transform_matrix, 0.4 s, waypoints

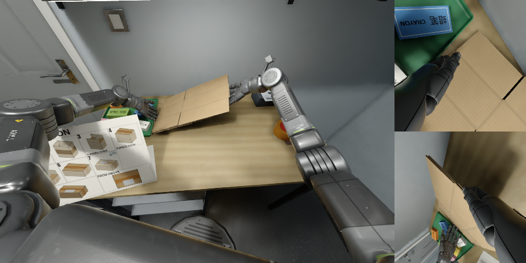R 641 54 253, 6 100 -3, 40 -5 -92, 28, tips 47 105 77, 27 144 97, 4 153 102, -18 145 97, -40 123 85. L 598 341 104, 36 -89 -27, -32 -39 86, 29, tips 55 -104 74, 27 -144 97, 5 -152 103, -16 -145 98, -40 -123 85. Base. Head 14 52. Camera 66 18 643, 60 15 -79, 24 -97 0
right matrix: 0.915 0.399 0.061 0.641 -0.044 -0.051 0.998 0.054 0.401 -0.916 -0.029 0.253; gripper: 0.028; thumb: 0.047 0.105 0.077; index: 0.027 0.144 0.097; middle: 0.004 0.153 0.102; ring: -0.018 0.145 0.097; little: -0.040 0.123 0.085
left matrix: 0.874 -0.322 0.363 0.598 0.228 -0.388 -0.893 0.341 0.428 0.864 -0.265 0.104; gripper: 0.029; thumb: 0.055 -0.104 0.074; index: 0.027 -0.144 0.097; middle: 0.005 -0.152 0.103; ring: -0.016 -0.145 0.098; little: -0.040 -0.123 0.085
base: 0.000 0.000 0.000
head: 0.239 0.902

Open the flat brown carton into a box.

right matrix: 0.923 0.382 0.036 0.637 -0.029 -0.022 0.999 0.060 0.383 -0.924 -0.009 0.243; thumb: 0.036 0.106 0.080; index: 0.026 0.144 0.096; middle: 0.004 0.153 0.103
left matrix: 0.879 -0.317 0.356 0.595 0.240 -0.352 -0.905 0.336 0.412 0.881 -0.233 0.100; gripper: 0.026; index: 0.027 -0.143 0.096; middle: 0.001 -0.147 0.109; ring: -0.021 -0.141 0.101
base: -0.001 0.000 0.000
